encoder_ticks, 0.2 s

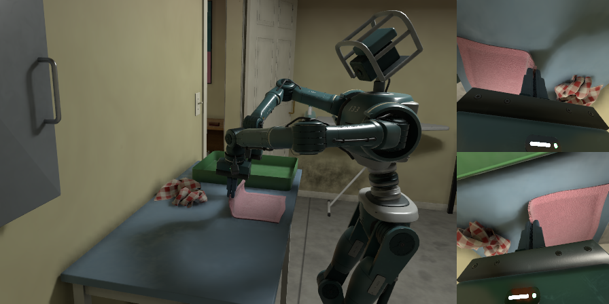R joints 106 25 -119 96 -80 58 -15, 491 -78 86, 11 13 -99, -98 16 -9, 3. L joints 94 35 -103 87 -84 70 -48, 531 140 88, 8 -15 -99, 98 -16 10, 3. Torso joints 460. Base. Camera 459 1408 561, 6 -97 -25, -100 -7 2
3254,2336,690,3142,1136,2703,1876,3,3113,2444,878,3038,1087,2845,1497,3,460,0,0,2048

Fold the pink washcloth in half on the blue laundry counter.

3324,2347,658,3326,1004,2673,2089,0,3146,2555,862,3261,982,2797,1634,0,460,0,0,2048
